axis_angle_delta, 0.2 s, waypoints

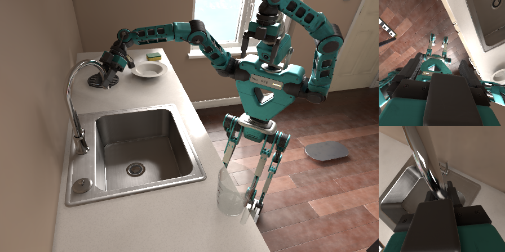R 588 -559 1149, 74 -6 -67, -8 -100 0, 28. L 346 -17 1308, 0 0 -100, 0 -100 0, 94. Camera 1231 166 1665, -70 -35 -62, -48 88 5

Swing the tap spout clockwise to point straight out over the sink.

right position: 0.4 4.0 0.0; rotation: 0.21 0.39 0.90 0.3; gripper: 2.6
left position: 0.0 0.0 0.0
